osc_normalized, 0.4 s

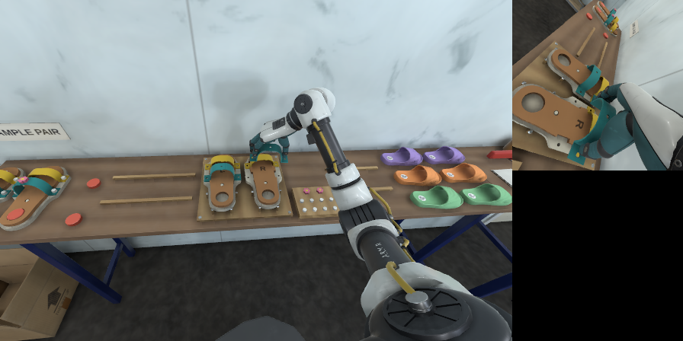R 545 -367 129, 16 -8 -98, 50 87 1, 79, tips 16 1 125, 24 95 126, 6 95 125, -10 42 56, -22 42 51. Base. Head -30 40. Camera 112 -47 583, 60 -38 -71, -49 -87 5

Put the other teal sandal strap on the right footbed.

[-0.015, 0.057, -0.209, -0.007, -0.004, 0.164, -0.34, 0.000, 0.000, 0.000, 0.000, 0.000, 0.000, 0.000, 0.000, 0.000, 0.000, 0.000, 0.000, 0.000, 0.000, 0.000, 0.000, 0.000, 0.000, 0.000, 0.000]
